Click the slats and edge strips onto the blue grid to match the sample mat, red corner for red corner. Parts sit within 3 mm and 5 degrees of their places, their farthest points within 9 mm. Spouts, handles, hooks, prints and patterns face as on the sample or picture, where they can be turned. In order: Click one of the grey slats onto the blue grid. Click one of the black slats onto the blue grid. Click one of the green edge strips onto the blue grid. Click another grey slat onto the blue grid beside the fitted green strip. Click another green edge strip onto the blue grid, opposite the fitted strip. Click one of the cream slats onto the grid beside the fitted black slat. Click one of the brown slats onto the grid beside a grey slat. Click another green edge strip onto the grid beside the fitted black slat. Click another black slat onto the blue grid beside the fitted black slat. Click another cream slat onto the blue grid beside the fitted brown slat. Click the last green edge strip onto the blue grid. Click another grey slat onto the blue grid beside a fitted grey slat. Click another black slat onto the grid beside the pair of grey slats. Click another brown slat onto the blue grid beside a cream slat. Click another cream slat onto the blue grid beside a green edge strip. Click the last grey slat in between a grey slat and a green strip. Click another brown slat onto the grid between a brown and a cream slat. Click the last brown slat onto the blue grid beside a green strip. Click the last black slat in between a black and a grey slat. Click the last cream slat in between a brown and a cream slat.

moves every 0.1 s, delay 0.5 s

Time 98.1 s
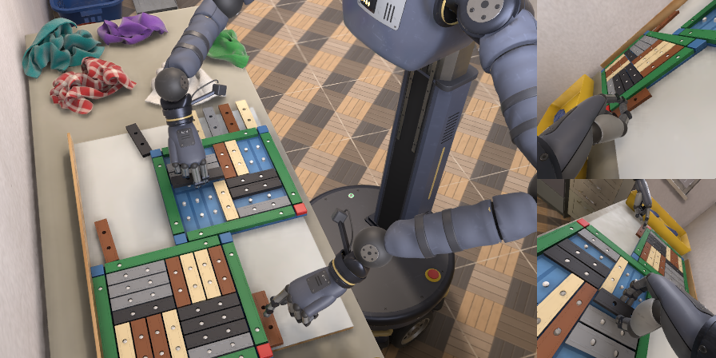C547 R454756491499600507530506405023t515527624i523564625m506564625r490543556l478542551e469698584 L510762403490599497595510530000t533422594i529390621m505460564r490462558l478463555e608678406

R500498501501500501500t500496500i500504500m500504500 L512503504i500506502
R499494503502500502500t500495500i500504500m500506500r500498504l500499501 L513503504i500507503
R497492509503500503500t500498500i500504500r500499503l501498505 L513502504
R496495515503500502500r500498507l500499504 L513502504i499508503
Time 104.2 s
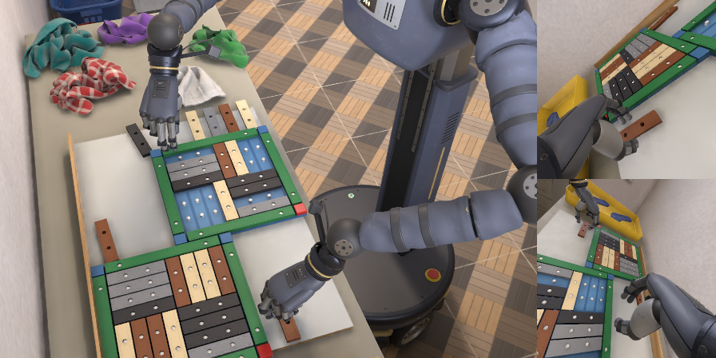C547 R444723489500600500489500401036t515521624i524572626m506573625r490540566l479539560e463689589 L502757404502600501596498529035t515478624i524428625m506428625r490460566l478461560e598674403

L500508501
L500505500t500497500i500503500m500503500
L500503500t500495500i500505500m500505500
L501503500i500505500m500505500
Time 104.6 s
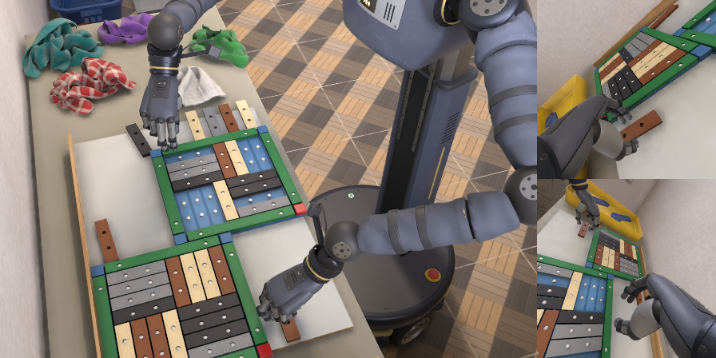C547 R444723489500600500489500401036t515521624i524572626m506573625r490540566l479539560e463689589 L502759404502600501596498530036t515478624i524428625m506428625r490460566l478461560e597676404

L501503500t500496500i500506500m500505500
L502503500500500499500t500499500i500502500m500501500
Lt501488497i499508498m500505498r500500499l501500499
L502503501t502476492i498513496m500511495r500500497l501500497
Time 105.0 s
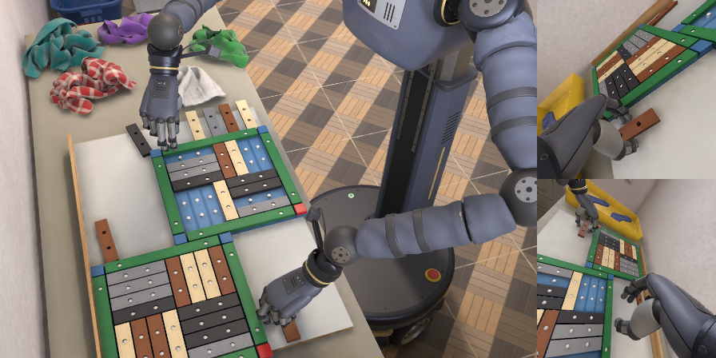C547 R444723489500600500489500401036t515521624i524572626m506573625r490540566l479539560e463689589 L502762404501600501596499529032t515476624i524429626m506430625r490460566l478461560e596677405

L502501501t503469487i498518494m499516493
L502498501t502471488r500500497l501500497
L501491500t502471488i498517494m499517493r500500497l501500497
L500484500i497517495
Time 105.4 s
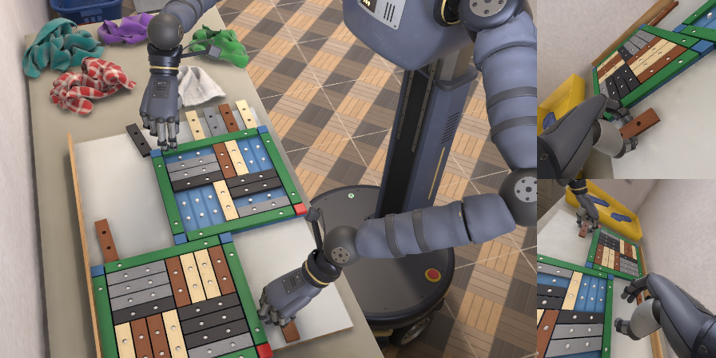C547 R444723489500600500489500401036t515521624i524572626m506573625r490540566l479539560e463689589 L502761404501600500596499530026t516473624i524431626m506433625r490460566l479461560e596677405

L500486500t502473490i498516496m500515494r500500497l500500498
Lt502476491i498514496m500514495r500500497l500500498
Lt501478492i499513496m500512495l500500498
Lt501481494i499511497m500510496r500499497l500499498
